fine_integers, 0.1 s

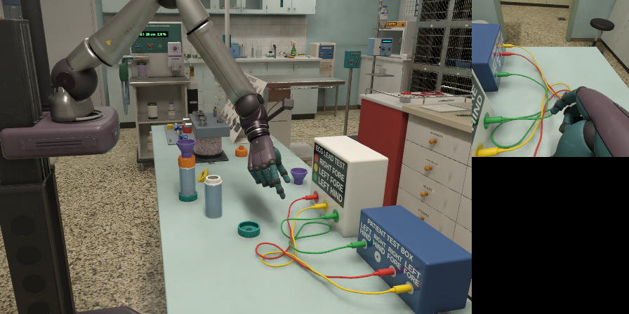R 571 -247 107, 46 -15 -87, -43 -90 -8, 48, tips 16 4 125, 15 90 125, 7 44 74, -10 41 65, -22 39 60. Base. Camera 261 -1123 486, 20 93 -31, 98 -21 0
57128,-24676,10674,29233,-6995,7760,4790,1609,382,12465,1473,8988,12483,659,4356,7370,-997,4074,6523,-2165,3901,5961,0,0,0

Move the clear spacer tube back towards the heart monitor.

50054,-20447,12525,27022,-10746,7218,4867,1509,282,12465,1467,8985,12486,660,4358,7381,-1002,4061,6522,-2108,3914,5889,-7,-1,-2
